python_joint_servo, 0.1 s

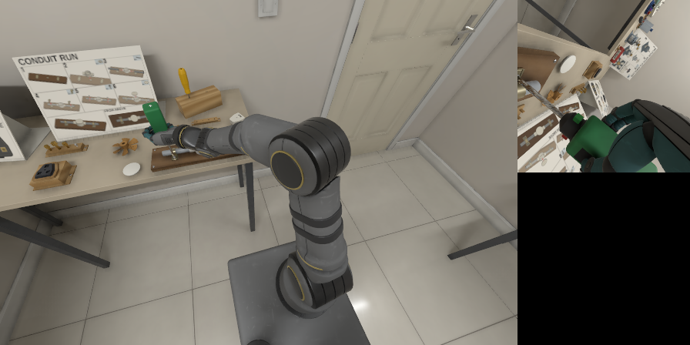R joints -7 18 20 110 -44 -33 -55, 558 302 167, 96 21 -18, -22 98 -1, 36, tips 13 15 104, 20 64 105, 5 64 105. Torso joints 463. Base. Head -16 53. Camera 11 139 577, 58 -16 -80, -27 -96 0
arm.servo_j([-0.116, 0.318, 0.355, 1.919, -0.772, -0.584, -0.966])
arm.gripper.move(0.036)
arm.move_thumb(0.013, 0.015, 0.104)
arm.move_index(0.020, 0.064, 0.105)
arm.move_middle(0.005, 0.064, 0.105)
torso.move(0.463)
base.move(0.000, 0.000, 0.000)
head.move(-0.272, 0.923)

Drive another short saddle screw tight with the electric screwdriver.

arm.servo_j([-0.112, 0.306, 0.360, 1.914, -0.788, -0.572, -0.942])
arm.gripper.move(0.022)
arm.move_thumb(0.016, 0.040, 0.097)
arm.move_index(0.019, 0.050, 0.102)
arm.move_middle(0.005, 0.053, 0.102)
head.move(-0.274, 0.923)
